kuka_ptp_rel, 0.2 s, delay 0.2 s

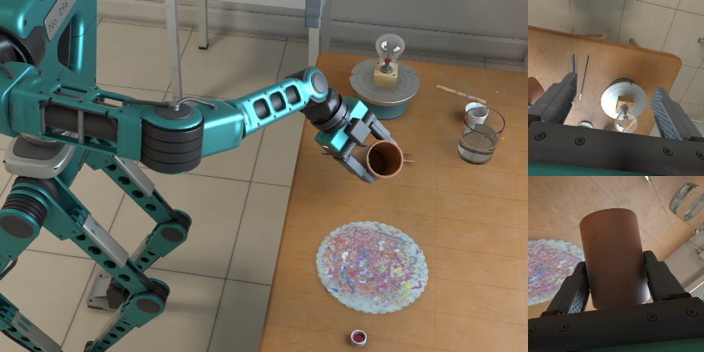R joints 88 11 -107 71 -127 55 -64, 646 -17 118, 66 6 -75, 44 78 44, 67. L joints 105 43 -92 87 -79 98 -135, 497 224 270, 0 0 -100, 0 100 0, 94. Torso joints 133. Camera 598 -942 1039, -12 67 -73, 99 17 0

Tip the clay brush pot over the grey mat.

R: PTP_REL {A1 -0.64, A2 3.60, A3 2.35, A4 1.75, A5 4.28, A6 -0.07, A7 1.69}
R: GRIP(57.0)
